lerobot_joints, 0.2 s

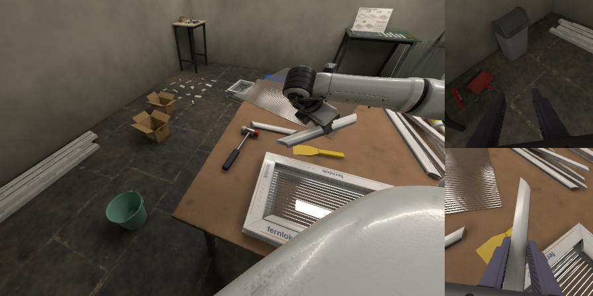R joints 91 80 -95 116 -127 115 125, 362 -565 214, -7 -70 -71, -99 10 0, 29. L joints 54 86 -73 89 -139 78 106, 373 738 115, 1 71 -70, 100 0 0, 44. Torso joints 393. Base. Head -30 45. Camera 141 -42 565, 61 -36 -70, -50 -86 0
{"right_j1.pos": 91.2, "right_j2.pos": 79.6, "right_j3.pos": -95.1, "right_j4.pos": 115.6, "right_j5.pos": -127.3, "right_j6.pos": 115.1, "right_j7.pos": 124.7, "right_grip.pos": 22, "left_j1.pos": 53.7, "left_j2.pos": 85.6, "left_j3.pos": -73.1, "left_j4.pos": 88.6, "left_j5.pos": -138.9, "left_j6.pos": 78.2, "left_j7.pos": 106.0, "left_grip.pos": 34, "t1.pos": 392.7, "forward.pos": 0.0, "left.pos": 0.0, "turn_left.pos": 0.0, "pan.pos": -30.2, "tilt.pos": 44.7}

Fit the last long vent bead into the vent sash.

{"right_j1.pos": 91.2, "right_j2.pos": 79.4, "right_j3.pos": -95.1, "right_j4.pos": 115.5, "right_j5.pos": -127.3, "right_j6.pos": 115.3, "right_j7.pos": 124.8, "right_grip.pos": 0, "left_j1.pos": 53.6, "left_j2.pos": 85.7, "left_j3.pos": -73.1, "left_j4.pos": 88.6, "left_j5.pos": -139.0, "left_j6.pos": 77.9, "left_j7.pos": 106.1, "left_grip.pos": 34, "t1.pos": 392.7, "forward.pos": -18.8, "left.pos": 1.5, "turn_left.pos": -5.6, "pan.pos": -30.2, "tilt.pos": 44.7}
